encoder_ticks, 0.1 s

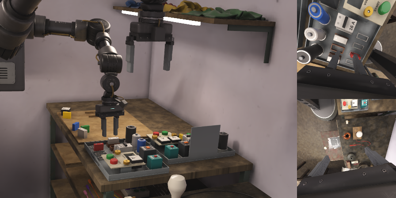R joints 153 46 -147 97 -83 38 -163, 461 -477 448, 0 0 -100, 97 26 0, 110. L joints 90 0 -116 93 -57 -3 -73, 466 -11 86, 2 -11 -99, -97 -25 1, 40. Torso joints 844. Camera 128 -1478 628, 31 92 -25, 95 -30 7
3791,2574,375,3147,1107,2475,189,110,3068,2046,726,3110,1394,2011,1222,40,844

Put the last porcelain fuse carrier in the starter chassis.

3791,2574,374,3147,1108,2474,189,110,3068,2127,721,3252,1363,1951,1333,35,844
